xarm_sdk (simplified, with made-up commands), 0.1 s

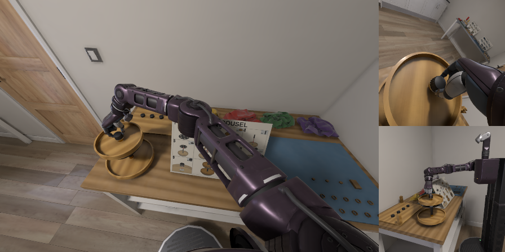R 551 174 217, 0 0 -100, 0 100 0, 15, tips 6 21 105, 13 61 105, 5 37 58, -8 35 52, -18 33 47. Base. Head -16 46. Camera 130 -23 630, 67 -19 -72, -28 -96 0
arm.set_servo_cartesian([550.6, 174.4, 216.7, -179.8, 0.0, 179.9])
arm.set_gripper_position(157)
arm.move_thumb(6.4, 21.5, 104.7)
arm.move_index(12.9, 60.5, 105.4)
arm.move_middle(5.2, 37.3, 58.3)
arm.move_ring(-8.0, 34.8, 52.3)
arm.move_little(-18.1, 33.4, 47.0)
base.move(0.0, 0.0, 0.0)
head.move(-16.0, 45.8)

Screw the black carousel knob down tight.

arm.set_servo_cartesian([549.9, 174.3, 217.4, -179.7, 0.0, 179.7])
arm.set_gripper_position(228)
arm.move_thumb(12.8, 16.3, 104.7)
arm.move_index(11.5, 65.6, 105.4)
arm.move_middle(5.2, 37.3, 58.0)
arm.move_ring(-8.0, 34.8, 52.4)
arm.move_little(-17.9, 33.4, 46.3)
head.move(-16.2, 45.9)
